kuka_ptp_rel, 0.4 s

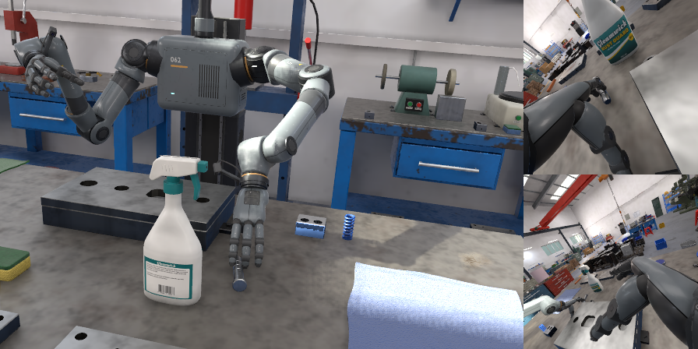R joints 19 22 21 127 72 -82 48, 544 -199 305, 7 92 -39, 99 -2 13, 96, tips 17 -13 122, 29 106 124, 6 107 125, -18 107 121. L joints 70 62 -85 61 -105 37 -141, 719 326 8, 3 0 -100, -98 -20 -3, 96, tips 17 36 107, 32 -129 107, 6 -129 109, -20 -129 105. Torso joints 609. Camera 1635 534 507, -93 -18 -32, -21 98 7

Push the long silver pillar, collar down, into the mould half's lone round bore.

L: PTP_REL {A1 -1.84, A2 6.62, A3 0.00, A4 8.70, A5 0.43, A6 -3.04, A7 -2.41}
